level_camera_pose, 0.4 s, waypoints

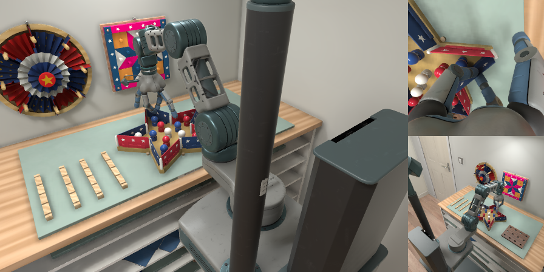R -205 549 1040, 3 100 1, 50 -2 87, 0, tips 0 -6 156, 98 0 155, 0 8 156, -98 0 155. Base. Camera 630, -1 55 84, 100 1 0
R449637510503600501550498587000t500500500i500500500m500500500r500500500 B500500500

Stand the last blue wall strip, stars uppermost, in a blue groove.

R449640510503600501550498587000t500502499m500496497
